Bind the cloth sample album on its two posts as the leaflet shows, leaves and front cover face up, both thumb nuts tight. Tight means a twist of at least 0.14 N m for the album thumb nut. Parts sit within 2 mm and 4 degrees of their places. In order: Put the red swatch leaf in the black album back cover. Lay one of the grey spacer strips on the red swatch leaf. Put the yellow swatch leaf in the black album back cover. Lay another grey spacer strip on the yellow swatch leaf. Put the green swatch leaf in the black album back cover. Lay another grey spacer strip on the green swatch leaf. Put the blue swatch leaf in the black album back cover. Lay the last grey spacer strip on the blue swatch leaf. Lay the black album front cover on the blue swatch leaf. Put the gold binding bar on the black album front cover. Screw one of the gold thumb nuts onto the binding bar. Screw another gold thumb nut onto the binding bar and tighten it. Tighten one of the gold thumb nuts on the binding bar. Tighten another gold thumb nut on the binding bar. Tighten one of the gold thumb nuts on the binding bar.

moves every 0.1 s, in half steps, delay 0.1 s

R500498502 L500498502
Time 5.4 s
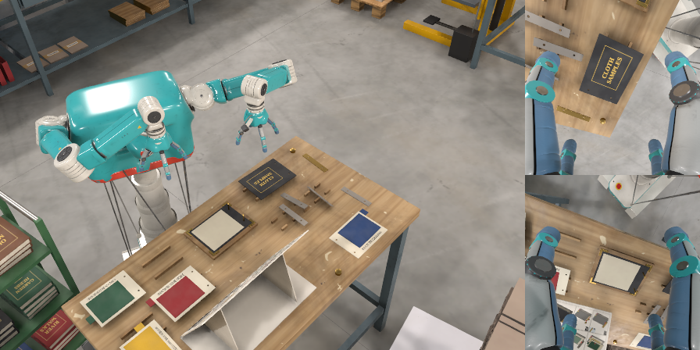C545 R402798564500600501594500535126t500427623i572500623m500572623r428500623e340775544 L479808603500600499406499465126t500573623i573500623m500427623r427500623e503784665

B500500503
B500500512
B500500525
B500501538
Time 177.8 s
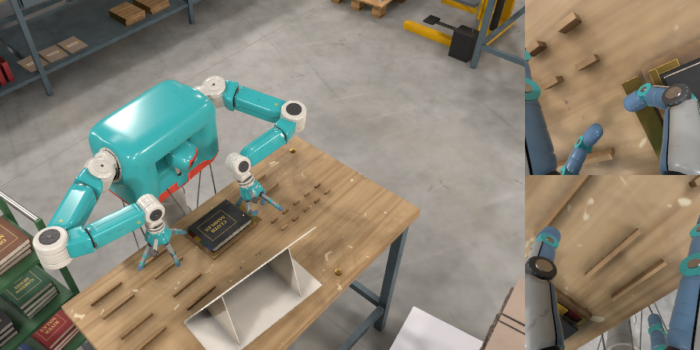C545 R398851514500600500427500568126t500427623i595500610m500572624r404500609e337792476 L478866568531594484452501412033t500523611i596500609m500477611r403500608e511808630

L522496476
L522496476498500500500
L524496478
L524496478
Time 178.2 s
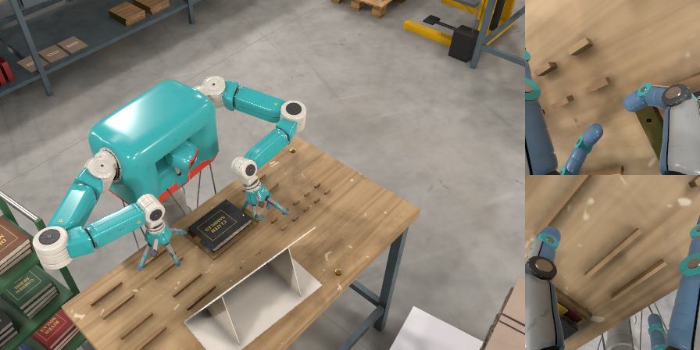C545 R398851514500600500427500568126t500427623i595500610m500572624r404500609e337792476 L483866563531594483452500412033t500523611i596500609m500477611r404500608e511807630

L518496480
L513494487500500500500
L501490494507504507500
L490484499513512517500
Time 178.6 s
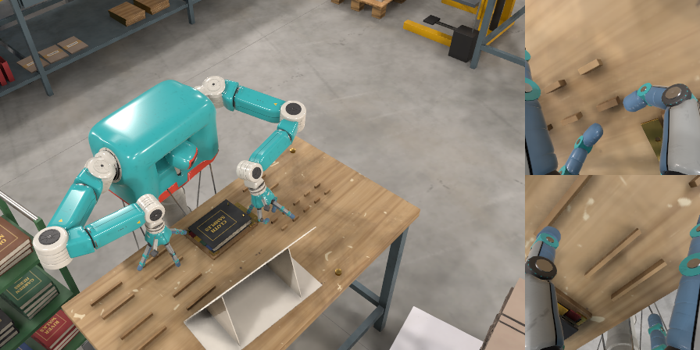C545 R398851514500600500427500568126t500427623i595500610m500572624r404500609e337792476 L488866559531594483452500412033t500523611i596500609m500477611r404500608e511807629

L480482498518518525500
L478480496521524530500
L477482494519524531500
L479484494514522527500
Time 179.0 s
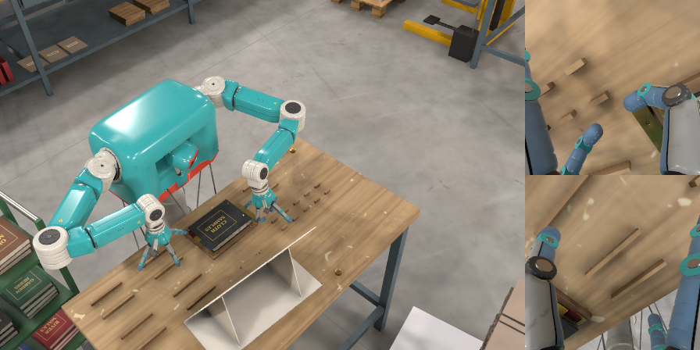C545 R398851514500600500427500568126t500427623i595500610m500572624r404500609e337792476 L484863558513599493441502419033t500523611i596500609m500477611r404500609e510805627

L486488497509516517500
hold
L498496500
hold
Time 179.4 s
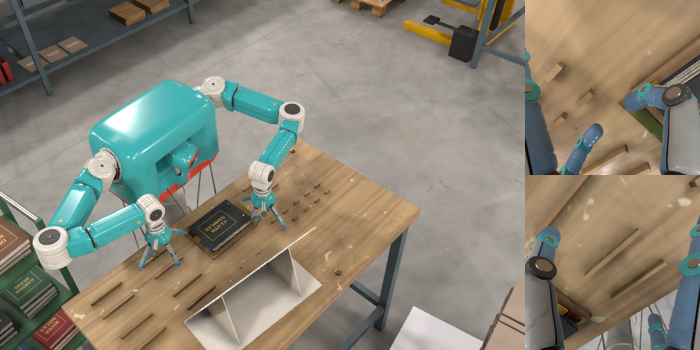C545 R398851514500600500427500568126t500427623i595500610m500572624r404500609e337792476 L481861558500600500432500427033t500523611i596500609m500477611r404500609e509805625

hold
L491498515498496494500
L479498534493488487500
L468498553486482477500
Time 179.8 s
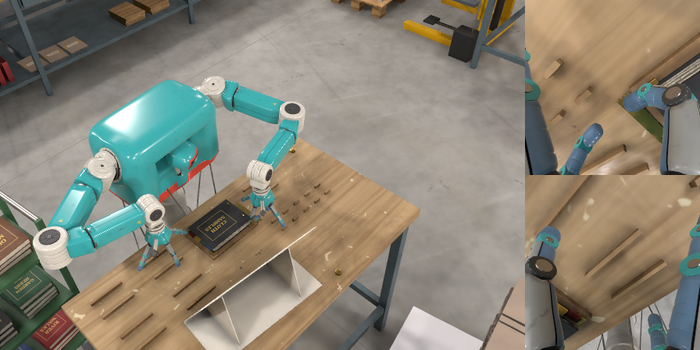C545 R398851514500600500427500568126t500427623i595500610m500572624r404500609e337792476 L480861560503600499434501425033t500523611i596500609m500477611r404500609e510805626

L459498568481478469500
L459502568479476470500
L467510557480478472500
L481520538484484479500
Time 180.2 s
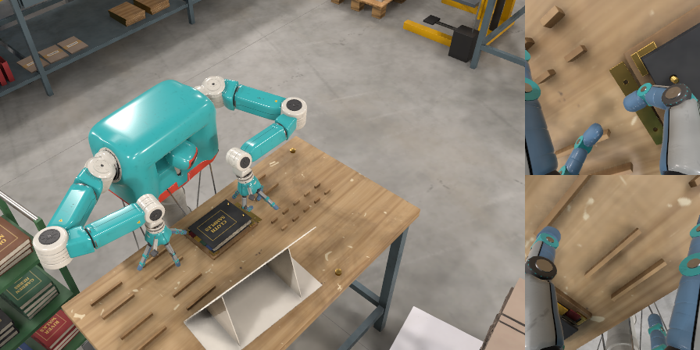C545 R398851514500600500427500568126t500427623i595500610m500572624r404500609e337792476 L473862572524596486447501415033t500523611i596500609m500477611r404500609e512804631

L495524514493492491500
L504518498498496498500
L509508489
L515502485
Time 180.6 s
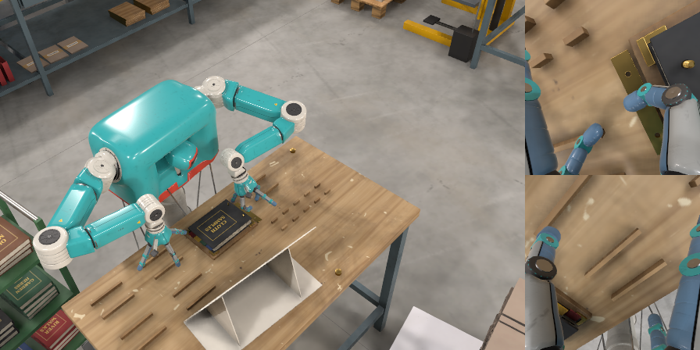C545 R398851514500600500427500568126t500427623i595500610m500572624r404500609e337792476 L473867574531594483452500412033t500523611i596500609m500477611r403500608e511808630

L520500480r501500501
L524498478
L526496478500500498500r503500503
L524496476
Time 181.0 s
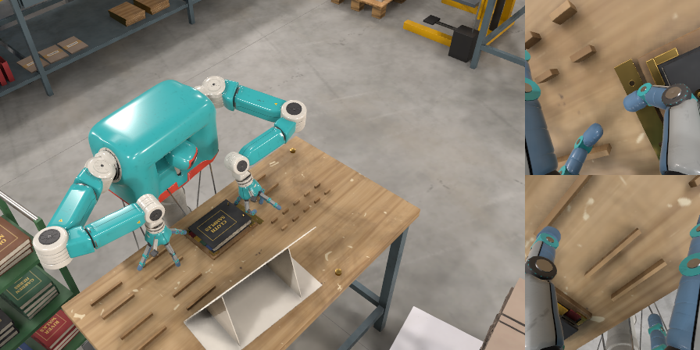C545 R398851514500600500427500568126t500427623i595500610m500572624r404500609e337792476 L477867570531594483452500412033t500523611i596500609m500477611r401500606e511808631

L524498476
L524498476
L524496476r502500502
L524496476
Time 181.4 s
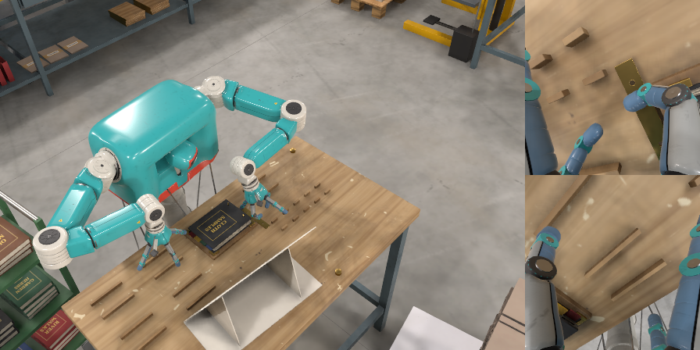C545 R398851514500600500427500568126t500427623i595500610m500572624r404500609e337792476 L483867564531594483452500412033t500523611i596500609m500477611r402500607e511807630

L526498478r503500502
L524498478
L522498478r504500504
L515494485500500502500r505500504
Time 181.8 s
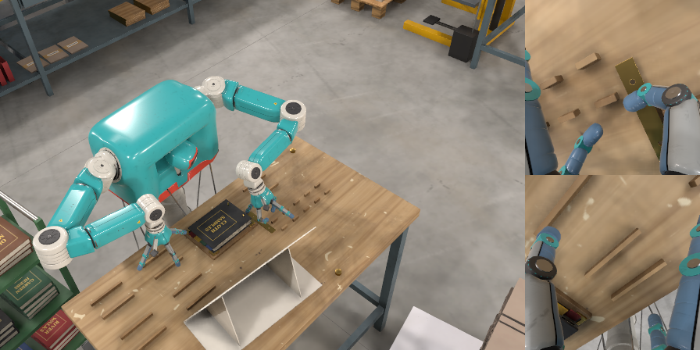C545 R398851514500600500427500568126t500427623i595500610m500572624r404500609e337792476 L487867560531594483452500412033t500523611i596500609m500477611r402500607e511806629

L502488496503502508500
L490484503509510513500r505500504
L480482502518518523500r499500500
L476482500520524528500
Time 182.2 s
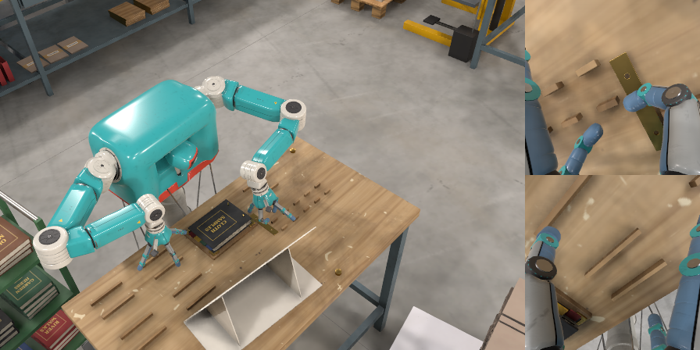C545 R398851514500600500427500568126t500427623i595500610m500572624r404500609e337792476 L487865559523596487447501415033t500523611i596500609m500477611r407500611e511805629

L474480498521526530500r497500498
L480484498516522527500
L486488497509514517500
L492492501505508508500
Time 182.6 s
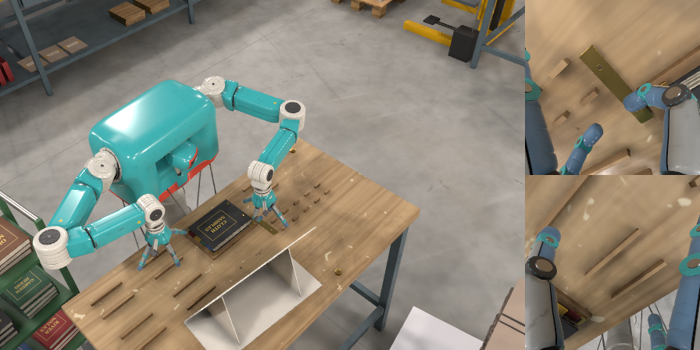C545 R398851514500600500427500568126t500427623i595500610m500572624r404500609e337792476 L482863559502600499434500425033t500523611i596500609m500477611r404500608e510804627

hold
hold
L498500500500500500500
L496516498500502500500
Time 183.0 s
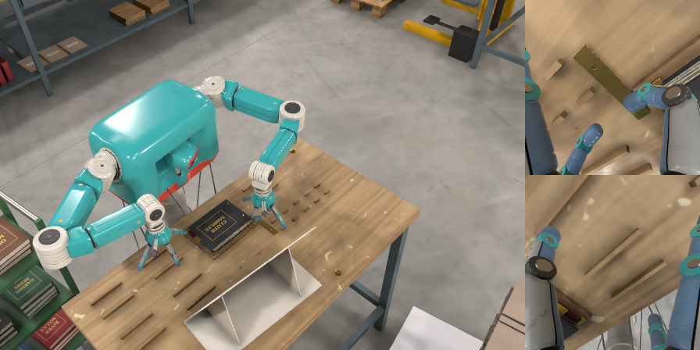C545 R398851514500600500427500568126t500427623i595500610m500572624r404500609e337792476 L482862559500600500432500427033t500523611i596500609m500477611r404500608e510804626

L496534496500504500500
L496546494500506500500
L496550496
L498538498500502500500
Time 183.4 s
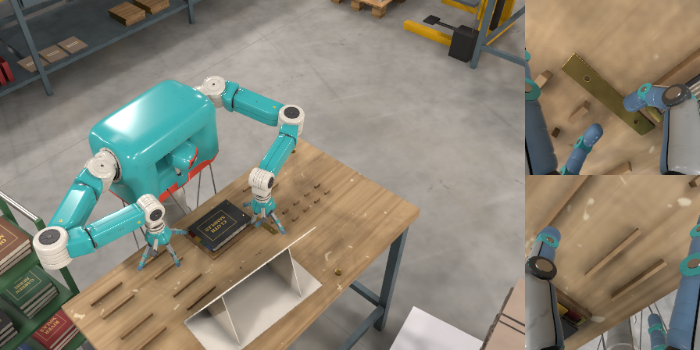C545 R398851514500600500427500568126t500427623i595500610m500572624r404500609e337792476 L481871558500600500430500429033t500523611i596500609m500477611r404500608e509808625

L498524500
L498510500
hold
hold
L500504502t500499500i498500501m500503499r501500501
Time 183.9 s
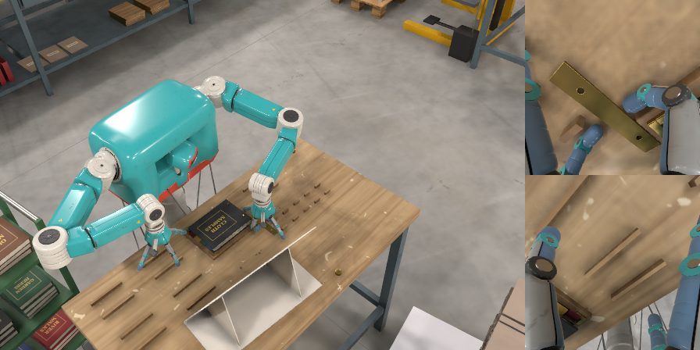C545 R398851514500600500427500568126t500427623i595500610m500572624r404500609e337792476 L481875557500600500429500429032t500523610i596500609m500477610r404500608e508811624

Lt500497499i495500504m500507498r504500504
Li495500504r507500505
Lt500497500i495500504r506500505
Lt500497500m500503499r505500504
Lt500497500m500503499r505500504
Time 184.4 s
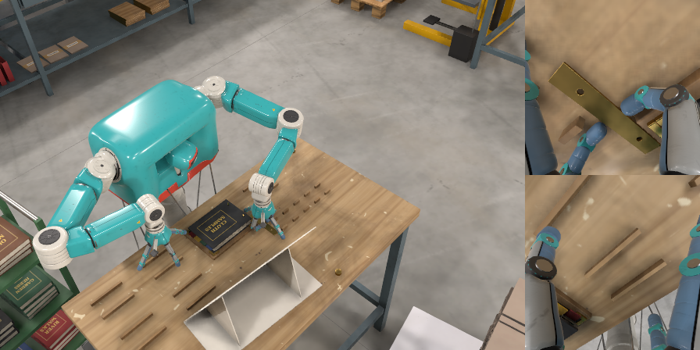C545 R398851514500600500427500568126t500427623i595500610m500572624r404500609e337792476 L481875557500600500429500429023t500520609i595500610m500483608r406500611e508811624

Li495500504
Lt500498500m500503500
L500498502t500498500r505500504
L500490502t500498500m500503500
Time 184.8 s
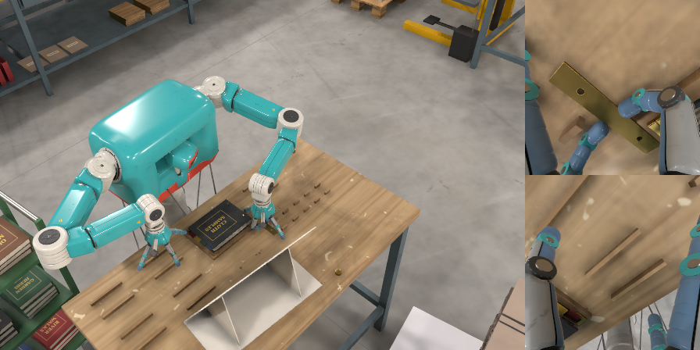C545 R398851514500600500427500568126t500427623i595500610m500572624r404500609e337792476 L481875557500600500429500429018t500517609i595500610m500485608r406500611e508811624

L500480502t500497500i495500504m500504499r505500504
L500460502i495500504r505500504
L498446502t500496499i495500504m500505498r506500504
L498452500i494500504
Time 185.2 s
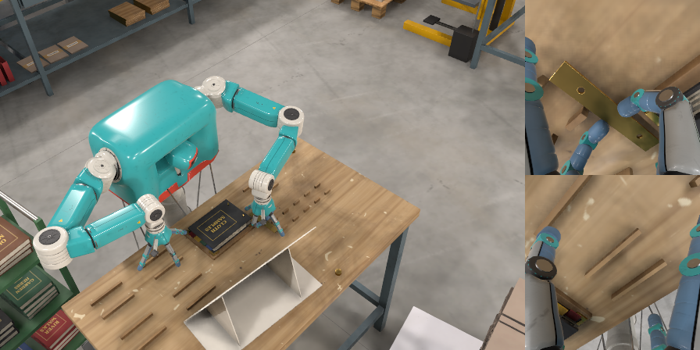C545 R398851514500600500427500568126t500427623i595500610m500572624r404500609e337792476 L481870558500600500429500429017t500516610i590500614m500485609r412500615e508809625

L498468500t500496498i494500504m500506497
L498484502t500495498i494500504r504500502
L500492502i494500503r504500502
Lt500495497i495500503m500507496r504500502
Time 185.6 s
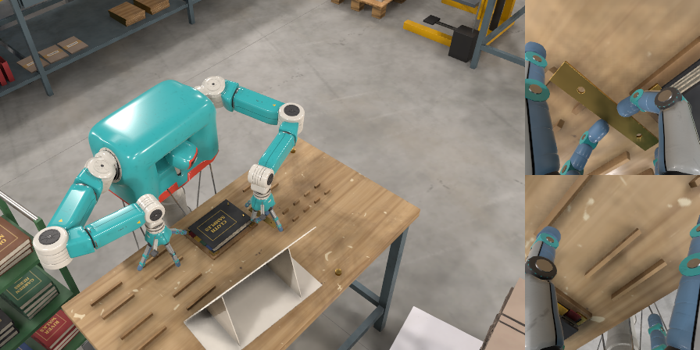C545 R398851514500600500427500568126t500427623i595500610m500572624r404500609e337792476 L481865558500600500429500429017t500516611i583500618m500485610r417500619e509806625

Li496500502r504500502
L498494500i496500502r504500502
L496490502
L492482503r503500501
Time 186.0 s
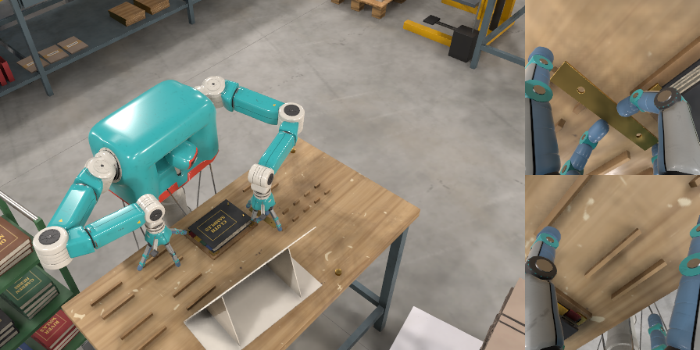C545 R398851514500600500427500568126t500427623i595500610m500572624r404500609e337792476 L481864558500600500429500429017t500516611i578500621m500485610r422500621e509806625

L486472505
L479464510
L469466515500500502500
L461472517
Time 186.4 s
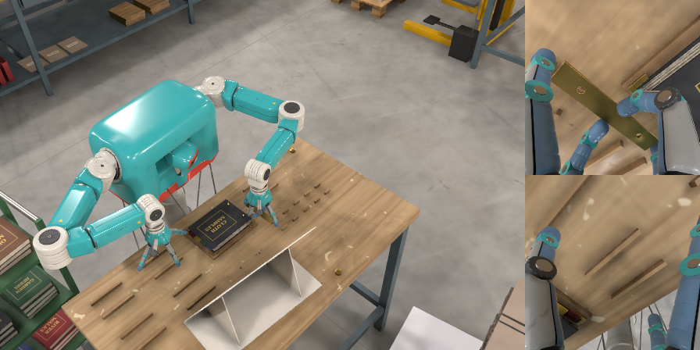C545 R398851514500600500427500568126t500427623i595500610m500572624r404500609e337792476 L478859559500600500429500429017t500515611i576500622m500485610r424500622e509803625

L451482520500500502500
L446490521500500502500
L446494521500500504500
L450494520
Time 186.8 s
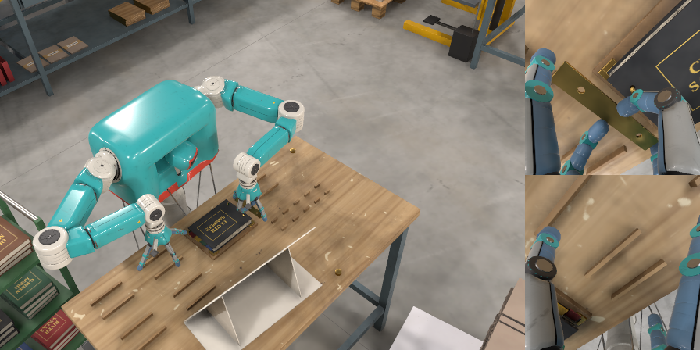C545 R398851514500600500427500568126t500427623i595500610m500572624r404500609e337792476 L467856563498600500429499429017t500515611i576500622m500485610r424500622e509802624

L461494517
L473494512
L485496507502500502500
hold
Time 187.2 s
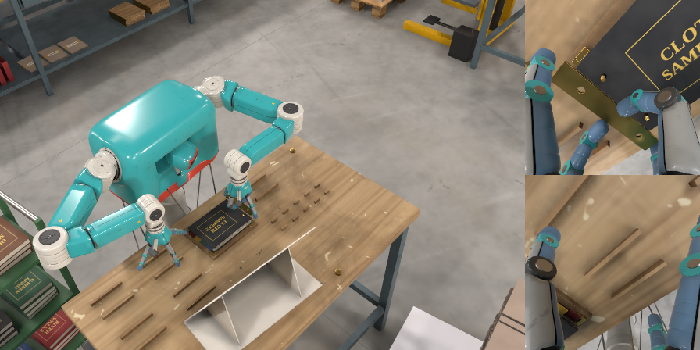C545 R398851514500600500427500568126t500427623i595500610m500572624r404500609e337792476 L460856566497600500429498429017t500515611i576500622m500485610r424500622e508802622

hold
hold
L486504501496500500500
L476512500494500500500
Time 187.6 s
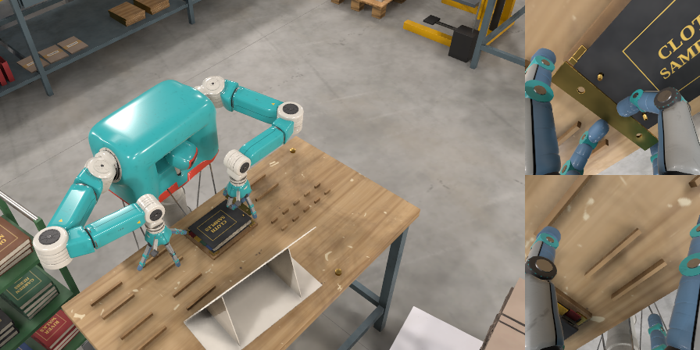C545 R398851514500600500427500568126t500427623i595500610m500572624r404500609e337792476 L459856566496600501430498429017t500515611i576500622m500485610r424500622e508803622

L480514500
L490514499
L496510500
L498506502
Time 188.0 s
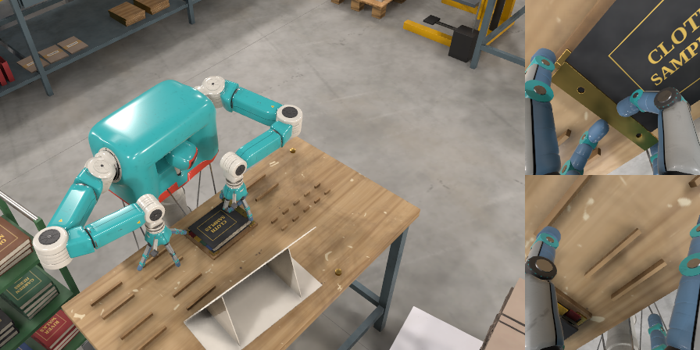C545 R398851514500600500427500568126t500427623i595500610m500572624r404500609e337792476 L456860566496600499429496429017t500515611i576500622m500485610r424500622e507805621

L498506502
L498508500
L500508500
L500506500
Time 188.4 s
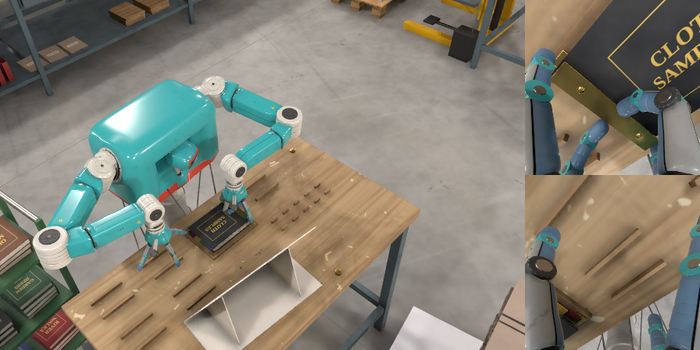C545 R398851514500600500427500568126t500427623i595500610m500572624r404500609e337792476 L456862566496600499429496429017t500515611i576500622m500485610r424500622e507807621

L500502502
hold
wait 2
L498498500
L498500500t500496497i499500500m500505497
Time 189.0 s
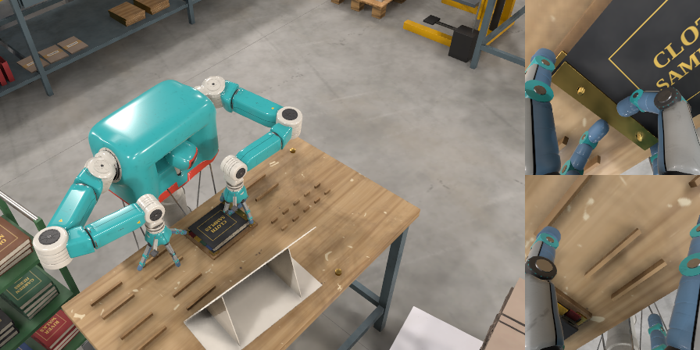C545 R398851514500600500427500568126t500427623i595500610m500572624r404500609e337792476 L456863566496600499429496429017t500516611i576500622m500485610r424500622e507807621

L498502500t500499499m500502499
Lt500501500i501500500m500499500
L500500502t500503500i501500500m500498500
Lt500504500m500496500
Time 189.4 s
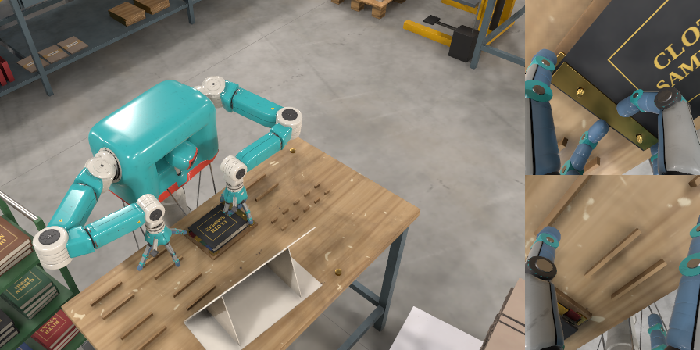C545 R398851514500600500427500568126t500427623i595500610m500572624r404500609e337792476 L456864566496600499429496429017t500516611i576500622m500485610r424500621e507808621

L498492500t500505500m500495500
L498482500t500507500i509500495m500493500r490500495
L498464500500500496500i512500493m500494501r488500493
L498452502501500494500i511500493r488500493
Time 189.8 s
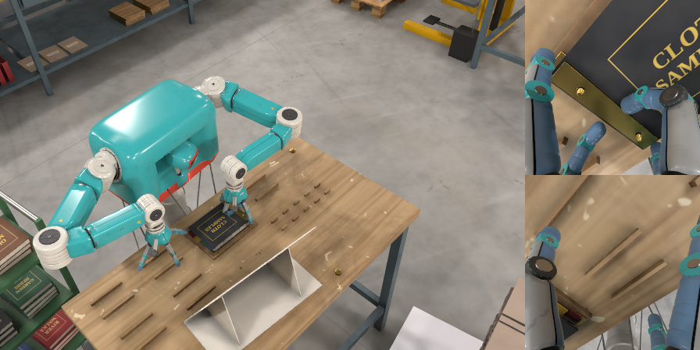C545 R398851514500600500427500568126t500427623i595500610m500572624r404500609e337792476 L456863566496600499429496429028t500521611i578500621m500480610r422500621e507807621

L498452502501500494500i510500493r489500493
L498460500502500496500i509500493r492500494
L498476500502500498500i507500494m500499500r494500495
Lr496500497
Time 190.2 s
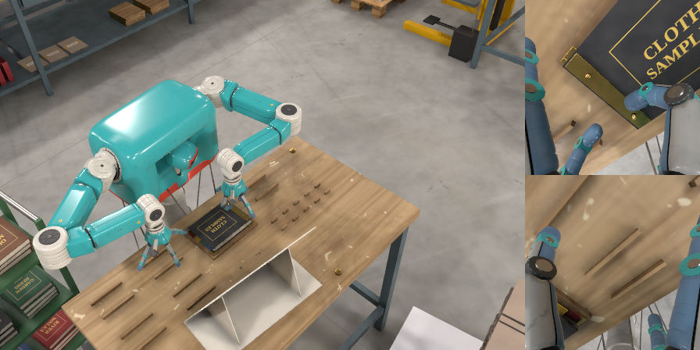C545 R398851514500600500427500568126t500427623i595500610m500572624r404500609e337792476 L456854566499600500429499429035t500525611i592500612m500476611r408500612e506801619

hold
L500496502
Li501500499
B500500494
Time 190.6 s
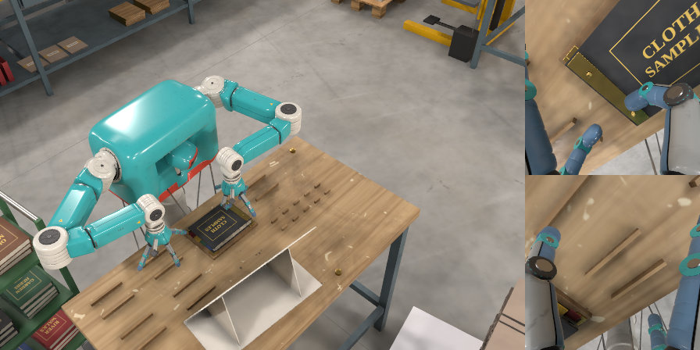C545 R398851514500600500427500568126t500427623i595500610m500572624r404500609e337792476 L456853566500600500429500429036t500525611i595500609m500476611r404500609e506800619

B500500485
B500500472
B500499461
R496498500 L496498500 B500498451
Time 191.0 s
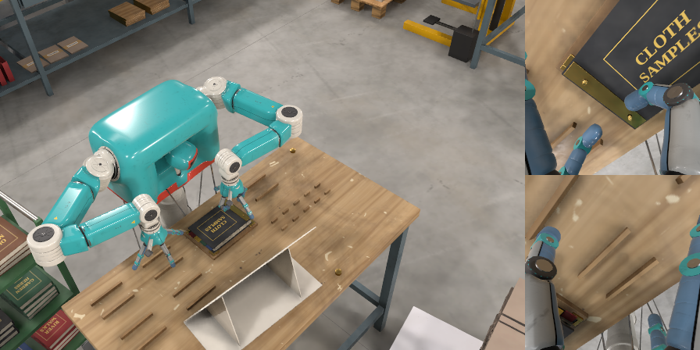C545 R393851514500600500430500572126t500427623i595500610m500572624r404500609e332792478 L454853563500600500426500433036t500525611i596500608m500475611r404500609e507800614

B500496443
B500495435
R498496502 L498496500 B500493431
B500491427
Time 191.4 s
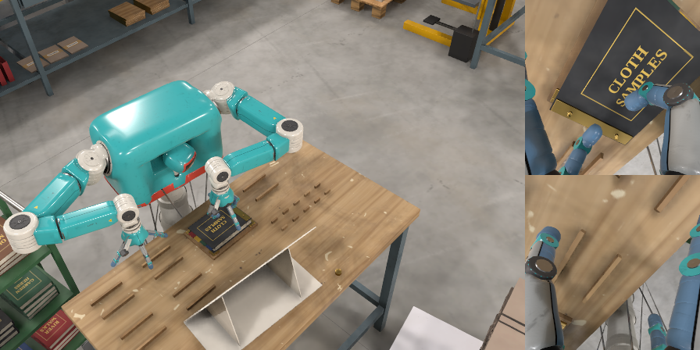C545 R377851515500600500444500583126t500427623i595500610m500572624r404500609e311792490 L445853553500600500415500447036t500525611i596500608m500475611r404500609e506800596

B501488423
B501486423
L500498500500502500500 B501483425
B501481428
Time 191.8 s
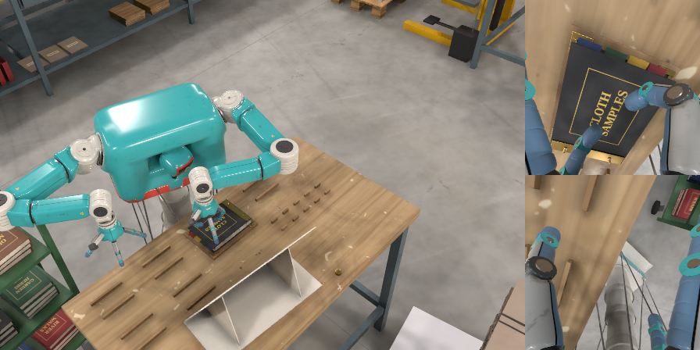C545 R357851521500600500464500593126t500427623i595500610m500572624r404500609e287792512 L432853542500600500405500468036t500525611i596500608m500475611r404500609e501800570

B502478428
R498498500 B503476432
B504474442
B505472454
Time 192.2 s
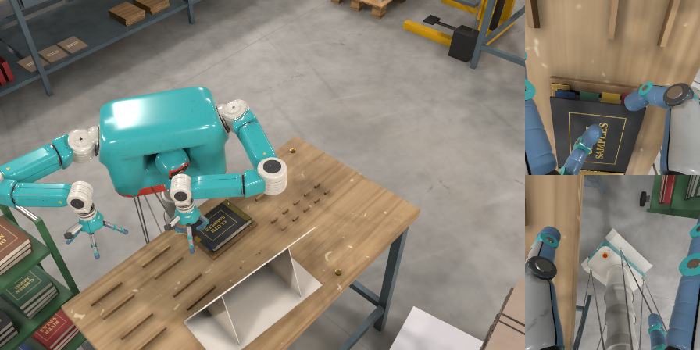C545 R339851531500600500485500599126t500427623i595500610m500572624r404500609e269792537 L417853535500600500401500490036t500525611i596500608m500475611r404500609e491800547

R502496500 B504470466
B503468480
B503468483
B502467490
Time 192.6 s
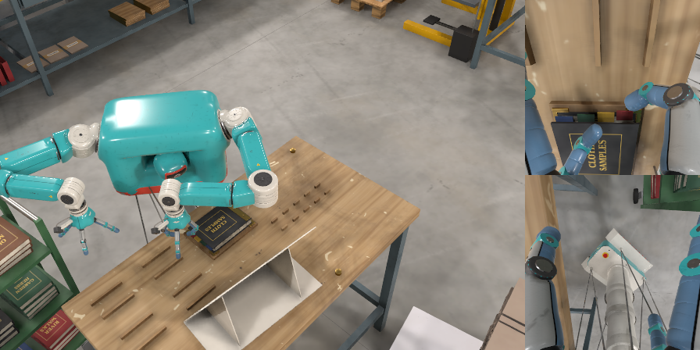C545 R332851535500600500496500600126t500427623i595500610m500572624r404500609e262792551 L410853531500600500400500500036t500525611i596500608m500475611r404500609e483800535

L498496502500498500500
R502498500
hold
L500498500
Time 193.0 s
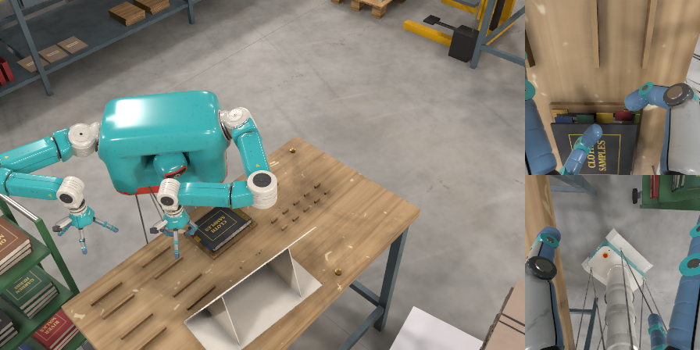C545 R332851535500600500496500600126t500427623i595500610m500572624r404500609e262792552 L410853532500600500400500500036t500525611i596500608m500475611r404500609e483800533

hold
hold
hold
hold
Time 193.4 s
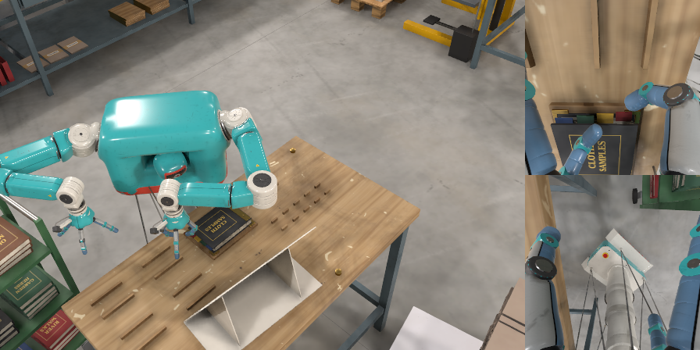C545 R332851535500600500496500600126t500427623i595500610m500572624r404500609e262792552 L410853531500600500400500500036t500525611i596500608m500475611r404500609e483800533

R500496502
R500498502 B500500500
Lt500504504i498500502m500496504r502500502
Lt500516511i491500507m500483511r509500506
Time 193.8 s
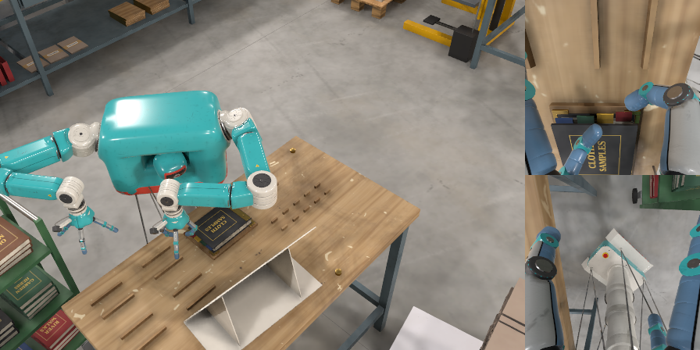C545 R332851535500600500496500600126t500427623i595500610m500572624r404500609e262792553 L410853531500600500400500500036t500525611i596500608m500475611r404500609e483800533

Lt500534514i483500512m500466514r517500512
L502498500t500541508i480500513m500460508r520500512
Li484500509m500471502r515500508
R500496502 Lt500516498m500482498
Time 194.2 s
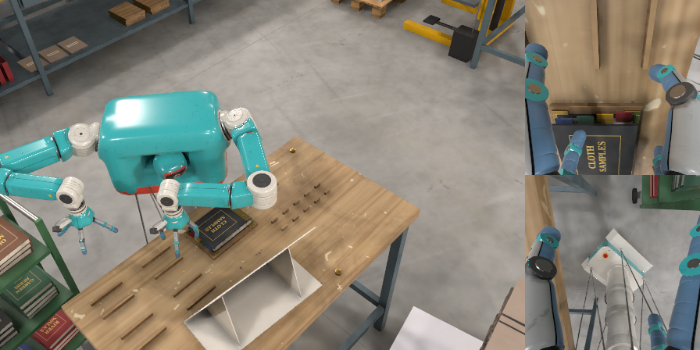C545 R332852535500600500497500600126t500427623i595500610m500572624r404500609e262792553 L410853531500600500400500500109t500563625i580500620m500440625r421500620e483800533

Lt500506498
hold
Lt500498499i497500500m500501499r504500500
L510496505500494500500t500489500i489500501m500511500r512500501
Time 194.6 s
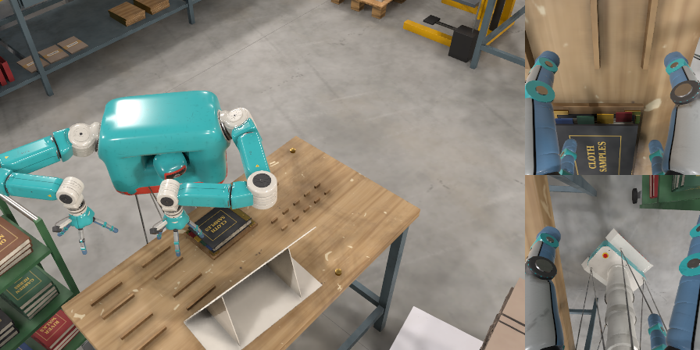C545 R332852535500600500497500600126t500427623i595500610m500572624r404500609e262792553 L410853531500600500400500500126t500572623i573500623m500428623r427500623e483801533

L527496508500488500500t500487500i488500500m500511500r513500500
L555494511500480500500t500489500i489500500m500511500r512500500
L580492515500470500500t500493499i490500499m500510499r511500499
L602492522500458500500t500495500i489500500m500510500r511500500
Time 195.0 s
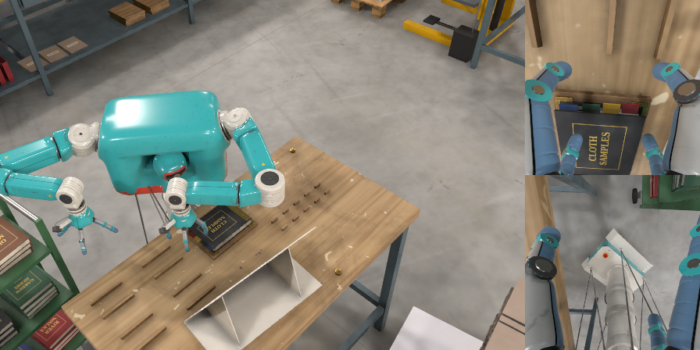C545 R332852535500600500496500600126t500427623i595500610m500572624r404500609e262792553 L418853533500600500401500489104t500558623i559500624m500441624r442500623e489800534

L619490526500450498500t500496500i489500500m500511500r512500500
L625490528500446498500t500495500i488500500m500512500r512500500
L625492530500444498500t500494500i488500500m500511500r512500500
L625494532500442500500t500492500i488500500m500512500r512500500
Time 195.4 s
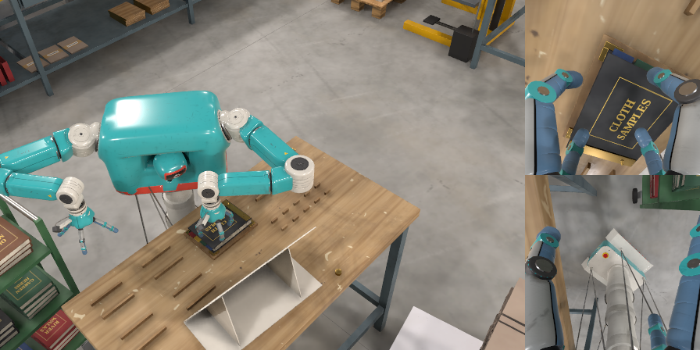C545 R332852535500600500496500600126t500427623i595500610m500572624r404500609e262792553 L443851537500600500412500453085t500552623i546500623m500454623r455500623e512799547

L625496532500440500500t500491500i488500500m500512500r512500500
L625498532500436498500t500491500i488500500m500512500r512500500
L623496532500434498500t500489500i488500500m500513500r512500500
L623496528500430500500t500488500i489500500m500511500r505500500
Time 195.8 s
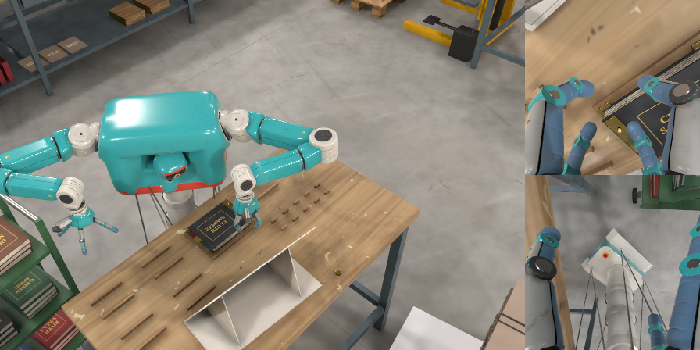C545 R332852535500600500496500600126t500427623i595500610m500572624r404500609e262792553 L471851544500600500442500418061t500542623i532500623m500467624r469500623e534793573

L624498520500426500500t500488500i494500500m500506500r505500500
L624500514500420500500t500488500i496500500m500504500r504500500
L623500506500416500500t500498499i495500498m500506498r506500498
L618500494500414498500t500499500i498500500m500502500r502500500
